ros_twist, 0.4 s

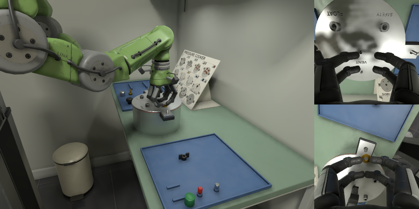R 462 -5 145, 0 0 -100, -98 -20 0, 14, tips 18 -15 131, 18 15 131, -18 2 128, -18 -12 129. L 506 110 140, 1 0 -100, 15 99 0, 30, tips 19 23 131, 18 -23 131, -18 -22 130, -18 22 130. Base. Camera 141 -639 465, 39 83 -41, 90 -43 -1

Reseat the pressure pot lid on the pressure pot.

right_twist: {linear: {x: 0.000, y: 0.003, z: -0.001}, angular: {x: 0.00, y: 0.00, z: 0.00}}
right_gripper: {position: 0.000}
right_thumb: {thumb_x: 0.000, thumb_y: 0.000, thumb_z: 0.000}
right_index: {index_x: 0.000, index_y: 0.000, index_z: 0.000}
right_middle: {middle_x: 0.000, middle_y: 0.000, middle_z: 0.000}
right_ring: {ring_x: 0.000, ring_y: 0.000, ring_z: 0.000}
left_twist: {linear: {x: -0.001, y: 0.241, z: 0.035}, angular: {x: 0.01, y: -0.01, z: -0.28}}
left_gripper: {position: 0.030}
left_thumb: {thumb_x: 0.000, thumb_y: 0.000, thumb_z: 0.000}
left_index: {index_x: 0.000, index_y: 0.000, index_z: 0.000}
left_middle: {middle_x: 0.000, middle_y: -0.003, middle_z: 0.001}
left_ring: {ring_x: 0.000, ring_y: 0.000, ring_z: 0.000}
cmd_vel: {linear: {x: 0.000, y: 0.000}, angular: {z: 0.000}}
